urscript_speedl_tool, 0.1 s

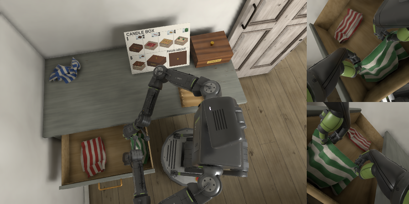R -169 1286 263, -3 100 -1, -94 -3 -34, 0, tips 17 44 122, 25 59 125, 7 57 124, -10 43 56, -22 42 51. L -143 1286 128, 34 94 0, 94 -34 0, 0, tips 15 -42 123, 23 -58 124, 6 -57 124, -10 -43 56, -22 -42 51. Base. Camera 2052, -2 93 36, 100 2 0

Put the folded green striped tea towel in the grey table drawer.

speedl(in_tool([-0.018, 0.083, 0.071, 0.00, 0.00, 0.00]), a=5) # right
rq_move(255) # right
set_thumb([0.000, 0.000, 0.000]) # right
set_index([0.000, 0.000, 0.000]) # right
set_middle([0.000, 0.000, 0.000]) # right
set_ring([0.000, 0.000, 0.000]) # right
set_little([0.000, 0.000, 0.000]) # right
speedl(in_tool([-0.017, -0.100, 0.036, 0.00, 0.00, 0.00]), a=5) # left
rq_move(255) # left
set_thumb([0.000, 0.000, 0.000]) # left
set_index([0.000, 0.000, 0.000]) # left
set_middle([0.000, 0.000, 0.000]) # left
set_ring([0.000, 0.000, 0.000]) # left
set_little([0.000, 0.000, 0.000]) # left
set_base([0.000, 0.000, 0.00])
